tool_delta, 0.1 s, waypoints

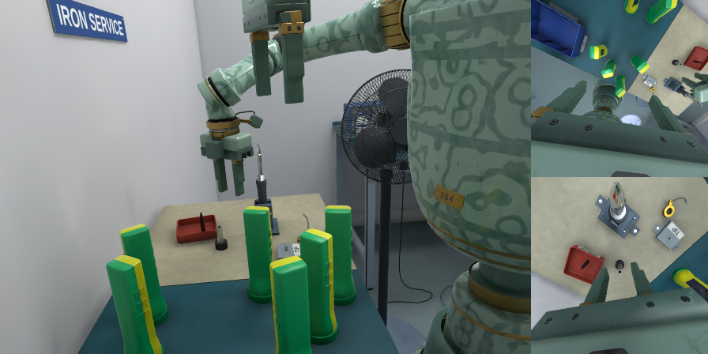R -96 268 765, 0 100 0, 79 0 -61, 40. L 12 41 485, 0 100 0, -29 0 96, 110. Base. Camera 400, -2 31 95, 100 7 0

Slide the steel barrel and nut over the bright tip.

R461491552500499501500 L500500500 B500500500
